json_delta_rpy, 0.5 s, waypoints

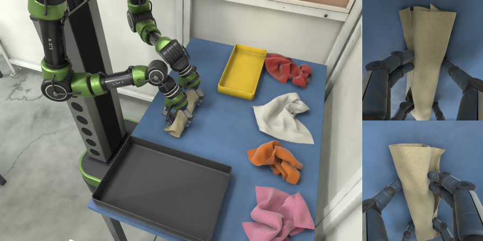R 379 -117 20, 0 0 -100, -100 3 0, 43, tips 0 -44 145, 12 16 147, -12 17 147. L 383 8 20, 0 0 -100, 100 -3 0, 45, tips 0 40 145, 12 -22 147, -12 -21 147. Base. Camera 672 -813 892, -24 61 -75, 93 37 0

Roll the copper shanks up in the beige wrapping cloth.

{"right": {"position": {"x": 6.3, "y": -0.2, "z": -1.3}, "rotation": {"roll": -0.2, "pitch": 0.6, "yaw": -0.5}, "grip": 0.38, "thumb": {"thumb_x": 0.0, "thumb_y": 6.9, "thumb_z": 1.0}, "index": {"index_x": 0.0, "index_y": 15.1, "index_z": 0.0}, "middle": {"middle_x": 0.0, "middle_y": 15.2, "middle_z": 0.0}}, "left": {"position": {"x": 3.6, "y": 0.0, "z": -1.3}, "rotation": {"roll": 0.1, "pitch": 1.2, "yaw": 0.0}, "grip": 0.38, "thumb": {"thumb_x": 0.0, "thumb_y": -5.0, "thumb_z": 0.0}, "index": {"index_x": 0.0, "index_y": -10.1, "index_z": 0.0}, "middle": {"middle_x": 0.0, "middle_y": -11.0, "middle_z": 0.0}}, "base": {"forward": -0.1, "left": -0.1, "turn_left": 0.0}}
